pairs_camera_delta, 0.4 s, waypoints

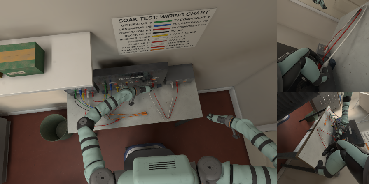R 446 145 1098, 7 -13 99, -98 -17 5, 8, tips 15 25 90, 15 55 92, 5 37 62. L 72 -24 1211, 31 -16 94, -92 18 33, 2, tips 15 -28 90, 15 -48 92, 5 -38 53. Base. Camera 1218, 0 -28 -96

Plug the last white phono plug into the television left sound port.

R: position x=+0 y=+0 z=+0 grip=-1 thumb thumb_x=+0 thumb_y=+0 thumb_z=+0 middle middle_x=+0 middle_y=+0 middle_z=+0 | L: position x=+0 y=+8 z=-5 rotation rx=-0.2 ry=-0.4 rz=-0.9 grip=-1 thumb thumb_x=+0 thumb_y=-4 thumb_z=-1 index index_x=+1 index_y=+4 index_z=-2 middle middle_x=+0 middle_y=+0 middle_z=+1 | base forward=+0 left=+0 turn_left=+0.0
